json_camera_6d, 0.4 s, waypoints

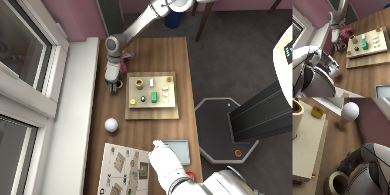R -155 -73 947, 3 37 93, -33 88 -34, 61, tips 12 12 134, 26 90 135, 7 90 135, -11 44 71. L 61 197 547, 3 37 93, 50 80 -33, 74, tips 9 10 133, 16 -112 134, 6 -47 80, -11 -43 71. Base. Camera 871, -3 -37 -93
{"right": {"position": [-0.155, -0.073, 0.947], "rotation": [0.942, 0.301, -0.149, -0.335, 0.878, -0.341], "gripper": 0.061, "thumb": [0.012, 0.012, 0.134], "index": [0.026, 0.090, 0.135], "middle": [0.007, 0.090, 0.135], "ring": [-0.011, 0.044, 0.071]}, "left": {"position": [0.061, 0.197, 0.547], "rotation": [0.863, -0.478, 0.164, 0.505, 0.796, -0.334], "gripper": 0.074, "thumb": [0.009, 0.010, 0.133], "index": [0.016, -0.112, 0.134], "middle": [0.006, -0.047, 0.080], "ring": [-0.011, -0.043, 0.071]}, "base": [0.000, 0.000, 0.000]}

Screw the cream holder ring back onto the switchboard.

{"right": {"position": [-0.155, -0.073, 0.948], "rotation": [0.942, 0.302, -0.147, -0.335, 0.878, -0.341], "gripper": 0.042, "thumb": [0.015, 0.024, 0.134], "index": [0.026, 0.079, 0.135], "middle": [0.007, 0.080, 0.135], "ring": [-0.011, 0.044, 0.072]}, "left": {"position": [0.061, 0.197, 0.547], "rotation": [0.863, -0.478, 0.164, 0.505, 0.796, -0.334], "gripper": 0.074, "thumb": [0.009, 0.010, 0.133], "index": [0.016, -0.112, 0.134], "middle": [0.006, -0.047, 0.080], "ring": [-0.011, -0.044, 0.071]}, "base": [0.000, 0.000, 0.000]}
